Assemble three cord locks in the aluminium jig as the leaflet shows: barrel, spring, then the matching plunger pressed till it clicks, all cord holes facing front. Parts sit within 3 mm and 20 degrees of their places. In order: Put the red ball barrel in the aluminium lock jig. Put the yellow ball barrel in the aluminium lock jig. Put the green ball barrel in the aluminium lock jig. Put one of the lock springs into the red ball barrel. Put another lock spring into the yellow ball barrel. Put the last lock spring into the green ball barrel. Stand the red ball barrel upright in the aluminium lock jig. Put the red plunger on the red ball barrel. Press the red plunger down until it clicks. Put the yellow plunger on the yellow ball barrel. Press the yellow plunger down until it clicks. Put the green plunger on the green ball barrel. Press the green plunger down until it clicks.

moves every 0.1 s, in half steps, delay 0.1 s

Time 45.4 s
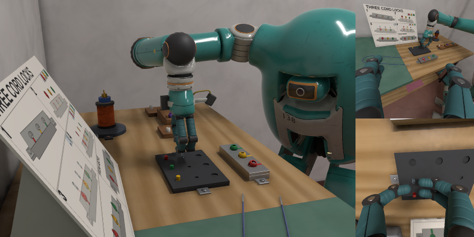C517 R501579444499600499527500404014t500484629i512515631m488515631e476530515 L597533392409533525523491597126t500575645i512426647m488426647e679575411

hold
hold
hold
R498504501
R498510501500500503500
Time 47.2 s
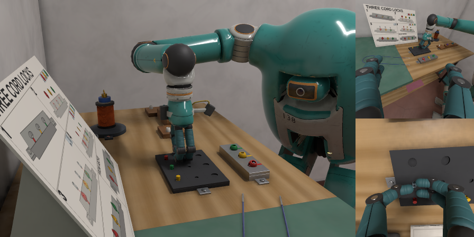C517 R500585444498600499527500404003t500489629i512509630m488509630e476533515 L597533392409533525523491597126t500575645i512426647m488426647e679575411

Rt500499500i500500501m500501500
Rt500500499i500500499m500501499
hold
Rt500501500i500499500m500499500
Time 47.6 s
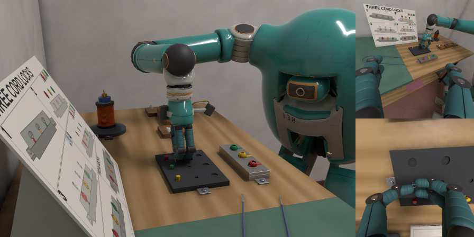C517 R500585444498600499527500404002t500489629i512508630m488508630e476533515 L597533392409533525523491597126t500575645i512426647m488426647e679575411

hold
hold
R498496501
R498488501
R500472500
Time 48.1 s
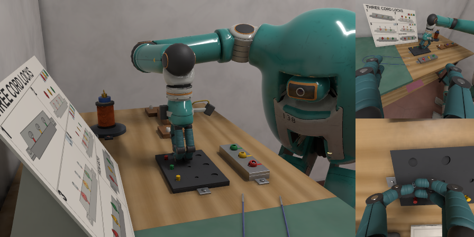C517 R500585444498600499527500404001t500490629i512508631m488507630e476533515 L597533392409533525523491597126t500575645i512426647m488426647e679575411

R503462500i500498499
R513468502
R524480506
R546486510t500501499
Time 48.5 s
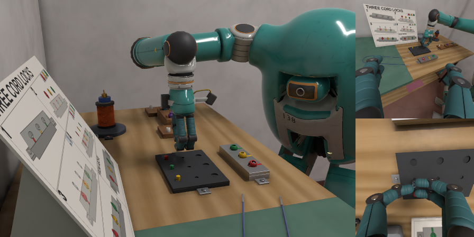C517 R502578445498600499527500404001t500490629i512508631m488507630e476530515 L597533392409533525523491597126t500575645i512426647m488426647e679575411

R567488516
R581492520
R585496522502500499500e512498471
R582500522
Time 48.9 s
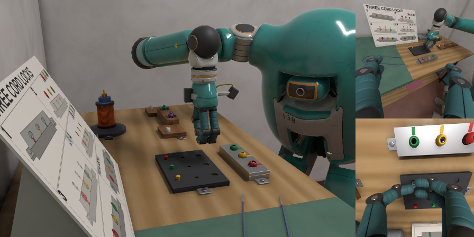C517 R516576448498600499527500404001t500490629i512508631m488507630e477530512 L597533392409533525523491597126t500575645i512426647m488426647e679575411

R574504518
R554508514
R535508510
R517508504
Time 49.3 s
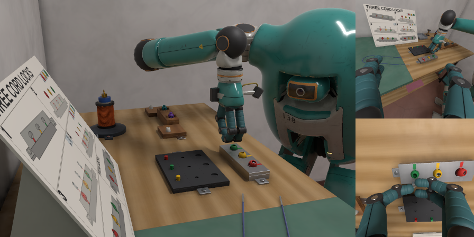C517 R530577451498600499527500404001t500490629i512508631m488507630e480530506 L597533392409533525523491597126t500575645i512426647m488426647e679575411

R506506500
hold
hold
R499504498
R500506497
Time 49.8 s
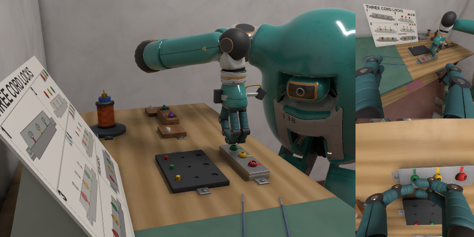C517 R532578452499600499527500404001t500490629i512508631m488507630e480531505 L597533392409533525523491597126t500575645i512426647m488426647e679575411

R502510499
R500514500
R500512500
Rt500501500
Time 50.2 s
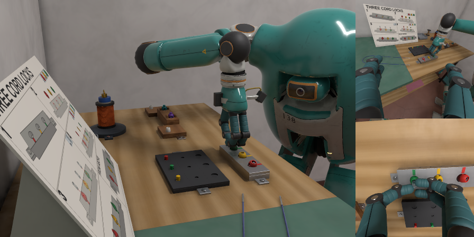C517 R532580451499600499527500404001t500490629i512508631m488507630e480533505 L597533392409533525523491597126t500575645i512426647m488426647e679575411

R500502500i500499500
Rt500499500i500501500m500501500
Rt500497500i500502500m500503500
Rt500496500i500504500m500504500
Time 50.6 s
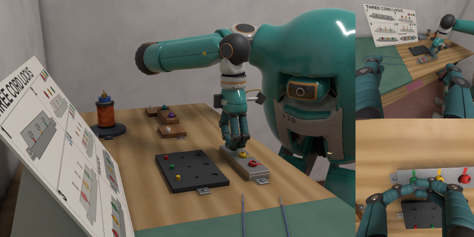C517 R532581451499600499527500404001t500490629i512508631m488507630e480533505 L597533392409533525523491597126t500575645i512426647m488426647e679575411

Rt500495500i500505500m500505500
hold
Rt500498500i500504500m500503500
hold
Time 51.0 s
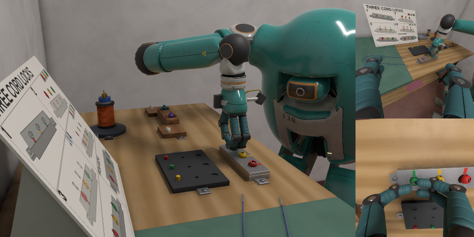C517 R532581451499600499527500404010t500485629i512512630m488511630e480533505 L597533392409533525523491597126t500575645i512426647m488426647e679575411

Ri500501500
Rm500501500
hold
hold
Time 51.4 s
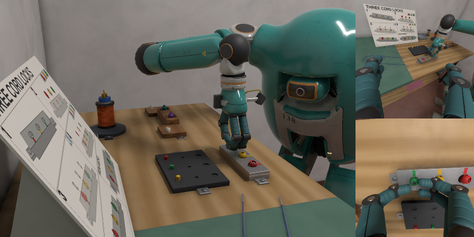C517 R532581451499600499527500404012t500484629i512514630m488513630e480533505 L597533392409533525523491597126t500575645i512426647m488426647e679575411

R500496500
R499492498t500499500i500501500m500502500
R490490498500496500500
R479490494500488500500
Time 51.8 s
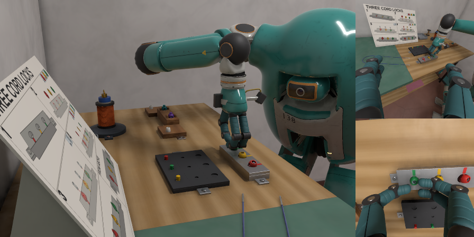C517 R532580451499600499527500404013t500484629i512514630m488514630e480533505 L597533392409533525523491597126t500575645i512426647m488426647e679575411

R458492488500480500500
R437494483500474500500
R421494479500470500500
R413496475500470500500
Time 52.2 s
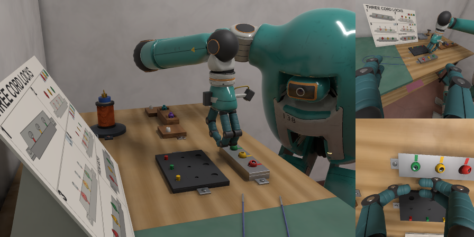C517 R523578449499600500540500408015t500484629i512515630m488515630e478531509 L597533392409533525523491597126t500575645i512426647m488426647e679575411

R408498473500470500500
R408500473498468501500e493488517
R417504477498468501500e495490512
R429508482498470501500e498496504
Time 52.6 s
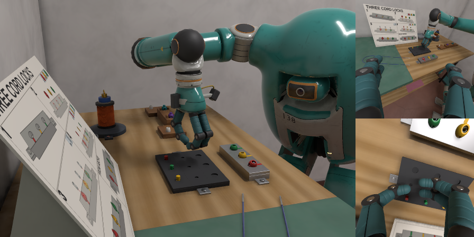C517 R503578444499600500560501420015t500484629i512515630m488515630e476529513 L597533392409533525523491597126t500575645i512426647m488426647e679575411

R449512486498476501500
R469512492498484501500
R486510496500492500500
R496506498
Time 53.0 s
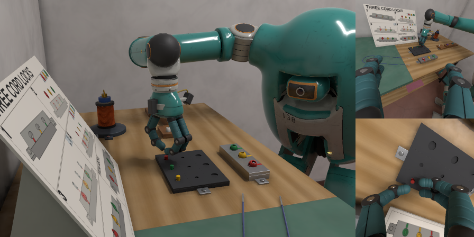C517 R492580441499600499573501432015t500484629i512515630m488515630e476529514 L597533392409533525523491597126t500575645i512426647m488426647e679575411

hold
hold
hold
R500494500
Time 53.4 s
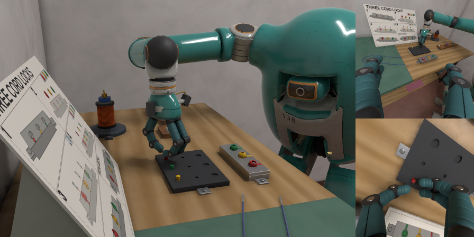C517 R491581441499600500574501432015t500484629i512515630m488515630e476530514 L597533392409533525523491597126t500575645i512426647m488426647e679575411

R500490500
R500482500
R502480499t500496500i500504500m500504500
R507484496t500489501i500511500m500511500
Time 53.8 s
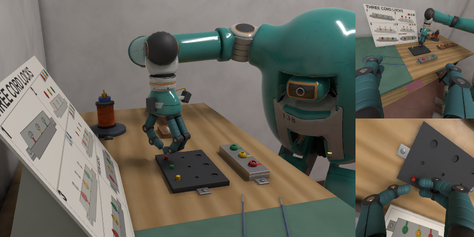C517 R491578441499600499574501432015t500483629i512515630m488515630e476529514 L597533392409533525523491597126t500575645i512426647m488426647e679575411

R518490493499504498500
R532494488495506497500t500492500
R548494482493508495500t500497500
R566496475492510494500
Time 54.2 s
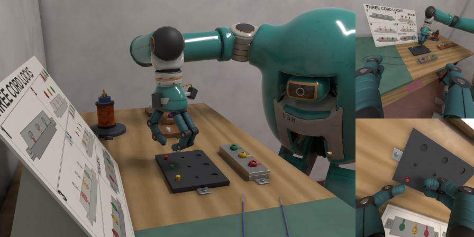C517 R496576439500600497571498430035t500473630i512525630m488525630e477528513 L597533392409533525523491597126t500575645i512426647m488426647e679575411

R582496469492512494500
R588498467493512492500
R592498463493512492500e523504454
R592500463492512494500
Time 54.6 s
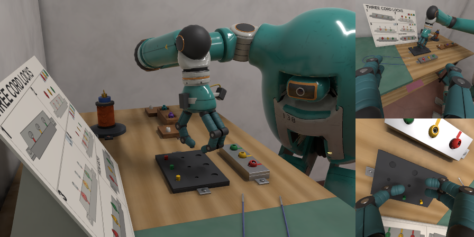C517 R514575432505600491565490424037t500472630i512526630m488526630e480530506 L597533392409533525523491597126t500575645i512426647m488426647e679575411

R593500464492512494500
R590502467492512494500
R585506467492510494500
R572508473492510494500
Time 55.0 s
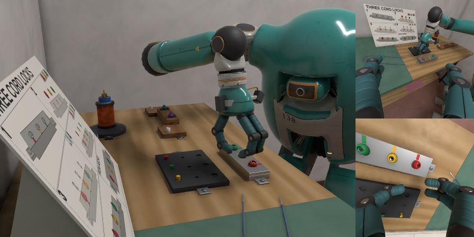C517 R534576424508599485557483420037t500472630i512526630m488526630e486532495 L597533392409533525523491597126t500575645i512426647m488426647e679575411

R555506479492510494500
R538506486495508494500
R522506492497504497500
R510506496499502498500
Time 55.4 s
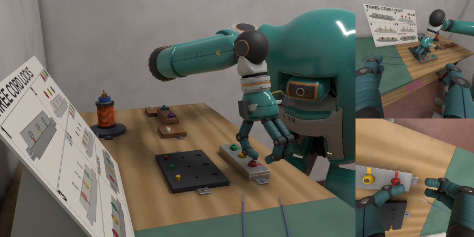C517 R545577419510597480551477417037t500472630i512526630m488526630e491535488 L597533392409533525523491597126t500575645i512426647m488426647e679575411

hold
R500502500
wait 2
R499502498
R500506497499500498500
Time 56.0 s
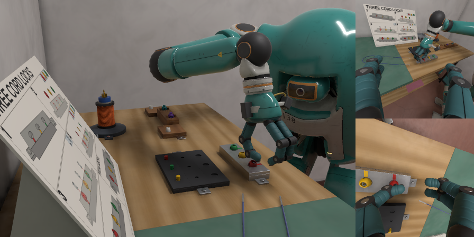C517 R545578419511597479551477417037t500472630i512526630m488526630e492535488 L597533392409533525523491597126t500575645i512426647m488426647e679575411

hold
R500504500
R498504501
R497504503
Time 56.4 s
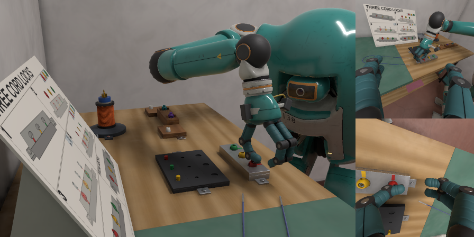C517 R546579418511597478551476417037t500472630i512526630m488526630e492536488 L597533392409533525523491597126t500575645i512426647m488426647e679575411

R497504503
R498504504
R498504504
hold
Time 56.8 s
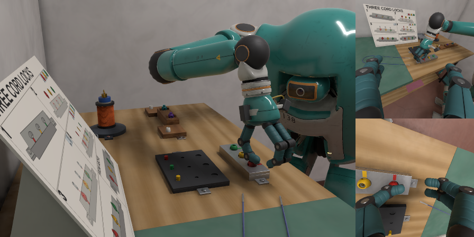C517 R545579419511597479551476417037t500472630i512526630m488526630e491536489 L597533392409533525523491597126t500575645i512426647m488426647e679575411

hold
Rt500499500
R500498500
R500492500
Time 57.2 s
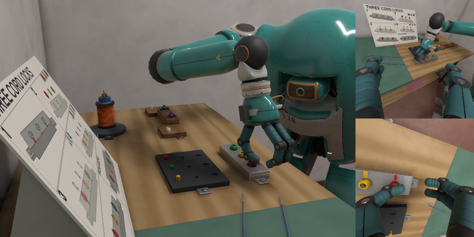C517 R545579419511597479551476417036t500473629i512526630m488526630e491537489 L597533392409533525523491597126t500575645i512426647m488426647e679575411

R497486500
R493482498
R492484497
R489488496
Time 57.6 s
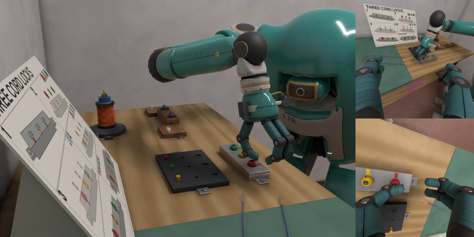C517 R544577419511597479551476417037t500472629i512526630m488526630e491535489 L597533392409533525523491597126t500575645i512426647m488426647e679575411

hold
hold
hold
R494498502t500509500i500492500m500492500
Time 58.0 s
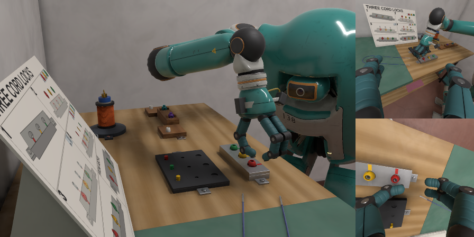C517 R543575419511597479551476417037t500472629i512526630m488526630e491534489 L597533392409533525523491597126t500575645i512426647m488426647e679575411

R484494506501496502500t500502500i500499500m500499500
R468494512504492505500t500501500i500499500
R453494519505490506500t500502500i500495500m500495500
R437494525508490506500t500503500i500495500m500495500e475482532
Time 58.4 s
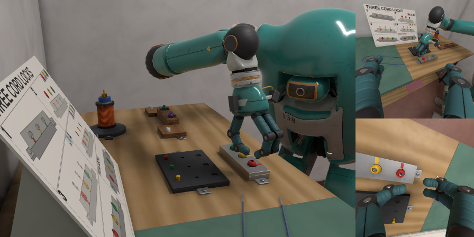C517 R538574421510598481554478419032t500475629i512524631m488524630e489534491 L597533392409533525523491597126t500575645i512426647m488426647e679575411

R423496530508490506500t500504500e472480538
R415496533508488506500t500504500i500495500m500495500
R411498537508488506500
R411498537507488508500t500503500
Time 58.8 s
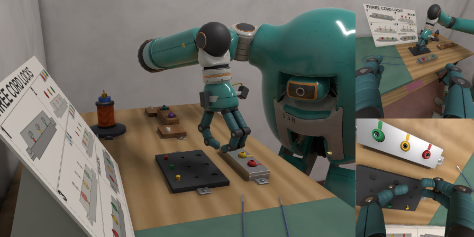C517 R521573428507599487562486423021t500480630i512517631m488518630e483530499 L597533392409533525523491597126t500575645i512426647m488426647e679575411

R412502536508488509500t500499500i500499500m500499500
R414506535509488508500t500500499i500499499m500499499
R420512532508490506500t500502500i500501500m500500501
R431520528508490506500t500501500i500499500m500499500
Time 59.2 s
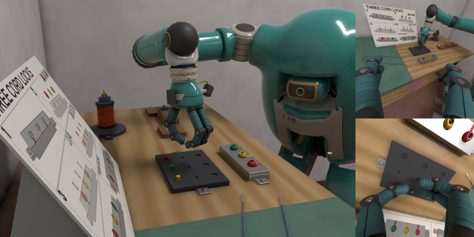C517 R502574436502600494569494428018t500481629i512515630m488516630e478529509 L597533392409533525523491597126t500575645i512426647m488426647e679575411

R446522520507490508500t500501500
R464522513505492506500t500501500i500500501m500500499
R478520508m500501500
R490516504501498502500i500501500m500501500e498498504
